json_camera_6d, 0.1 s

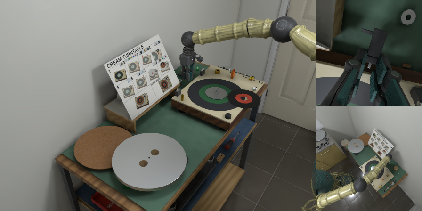R 170 -173 1742, 1 80 60, 64 -47 61, 17. Base. Camera 1042, -1 -80 -60
{"arm": {"position": [0.170, -0.173, 1.742], "rotation": [-0.772, -0.374, 0.514, 0.636, -0.468, 0.614], "gripper": 0.017}, "base": [0.000, 0.000, 0.000]}

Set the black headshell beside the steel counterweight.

{"arm": {"position": [0.170, -0.152, 1.758], "rotation": [-0.772, -0.376, 0.513, 0.636, -0.468, 0.614], "gripper": 0.000}, "base": [0.000, 0.000, 0.000]}
